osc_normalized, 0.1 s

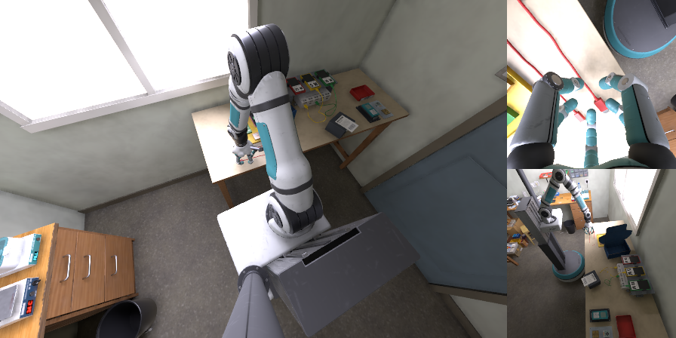R 465 -23 881, -1 -11 -99, 11 99 -11, 49, tips 0 -33 147, 31 -10 147, 20 26 146, -19 26 146, -31 -10 147. Base. Camera 0 159 1692, 41 -21 -89, -44 -90 0

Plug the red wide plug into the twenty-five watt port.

[0.002, -0.001, -0.028, 0.000, 0.000, 0.000, 0.48, 0.000, 0.009, 0.000, -0.009, 0.003, 0.000, -0.006, -0.009, 0.000, 0.006, -0.006, 0.000, 0.009, 0.003, 0.000, 0.000, 0.000, 0.000]
